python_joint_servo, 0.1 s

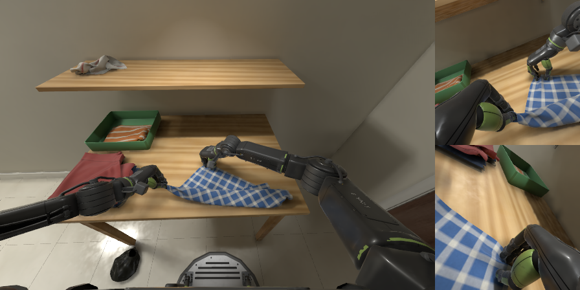R joints 63 16 -83 75 -118 44 -173, 532 50 16, 0 4 -100, 59 81 3, 17, tips 15 19 124, 21 52 126, 4 51 126, -13 54 121, -28 52 110. L joints 47 79 -76 139 21 -45 90, 379 203 110, 13 -35 -93, -99 0 -13, 0, tips 15 -41 125, 17 -51 126, 4 -46 125, -13 -47 122, -27 -49 110. Torso joints 395. Base. Head 0 46. Camera 102 2 605, 70 0 -72, 0 -100 0
right.servo_j([1.097, 0.286, -1.447, 1.314, -2.060, 0.767, -3.025])
right.gripper.move(0.017)
right.move_thumb(0.015, 0.019, 0.124)
right.move_index(0.021, 0.052, 0.126)
right.move_middle(0.004, 0.051, 0.126)
right.move_ring(-0.013, 0.054, 0.121)
right.move_little(-0.028, 0.052, 0.110)
left.servo_j([0.819, 1.381, -1.322, 2.430, 0.359, -0.794, 1.562])
left.gripper.move(0.000)
left.move_thumb(0.015, -0.041, 0.125)
left.move_index(0.017, -0.051, 0.126)
left.move_middle(0.004, -0.046, 0.125)
left.move_ring(-0.013, -0.047, 0.122)
left.move_little(-0.027, -0.049, 0.110)
torso.move(0.395)
base.move(0.000, 0.000, 0.000)
head.move(-0.001, 0.800)

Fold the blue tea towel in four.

right.servo_j([1.091, 0.287, -1.449, 1.308, -2.060, 0.759, -3.029])
right.gripper.move(0.009)
right.move_thumb(0.016, 0.028, 0.123)
right.move_index(0.021, 0.048, 0.125)
right.move_middle(0.004, 0.050, 0.125)
right.move_ring(-0.012, 0.046, 0.121)
right.move_little(-0.028, 0.050, 0.109)
left.servo_j([0.820, 1.381, -1.322, 2.429, 0.361, -0.794, 1.561])
left.move_thumb(0.018, -0.065, 0.114)
left.move_index(0.019, -0.037, 0.120)
left.move_middle(0.005, -0.040, 0.122)
left.move_ring(-0.013, -0.048, 0.122)
left.move_little(-0.027, -0.050, 0.109)
